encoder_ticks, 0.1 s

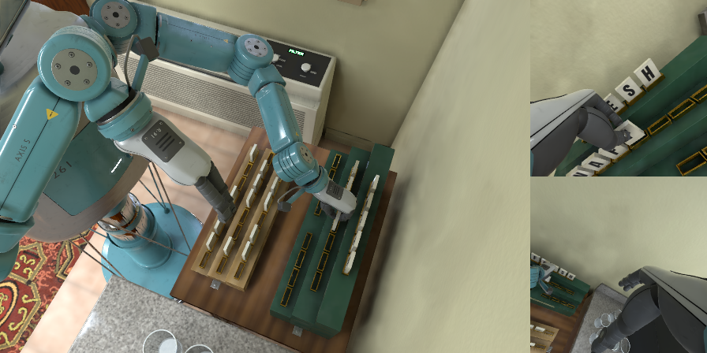R joints 116 -3 -60 70 65 -113 64, 466 38 636, 0 0 -100, 100 0 0, 96, tips 15 -12 123, 21 106 124, 4 106 125. L joints 61 41 -68 83 27 -66 67, 614 294 217, 12 4 -99, -94 -32 -12, 0, tips 15 -36 124, 17 -54 126, 7 -44 63. Torso joints 421. Base. Camera 699 -92 1148, -28 35 -89, 80 60 -2
3368,2017,1365,2849,2784,766,2779,96,15,-12,123,21,106,124,4,106,125,2745,2512,1276,2994,2352,1298,2811,0,15,-36,124,17,-54,126,7,-44,63,421,0,0,2048

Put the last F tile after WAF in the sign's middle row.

3368,2017,1365,2850,2784,766,2779,96,15,-12,123,21,106,124,4,106,125,2739,2509,1275,2987,2345,1306,2813,0,16,-45,121,18,-44,122,7,-44,63,421,0,0,2048
